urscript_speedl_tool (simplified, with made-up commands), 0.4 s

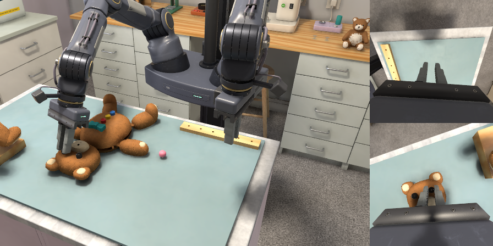R -327 541 684, -23 92 -31, -80 0 60, 14. L 108 441 599, 0 100 0, -52 0 -86, 18. Base. Camera 625, 0 56 83, 100 0 0

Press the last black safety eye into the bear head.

right: speedl(in_tool([-0.010, 0.001, 0.021, 0.00, 0.00, 0.00]), a=5)
right: rq_move(255)
left: speedl(in_tool([0.000, 0.000, 0.000, 0.00, 0.00, 0.00]), a=5)
left: rq_move(214)
set_base([0.000, 0.000, 0.000])
